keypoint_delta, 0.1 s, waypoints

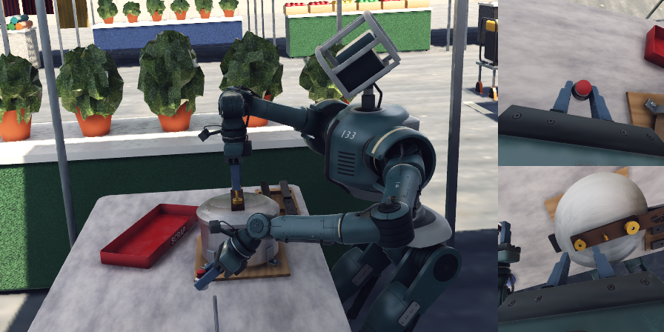R -60 551 1629, 1 100 1, 6 -1 100, 42. L -151 713 1386, -74 67 7, 9 -1 100, 31. Base. Camera 793, -1 30 96, 100 5 0

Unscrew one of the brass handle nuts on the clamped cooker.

R500501500497501500503501500 L500500500498500469503499531 B500500500
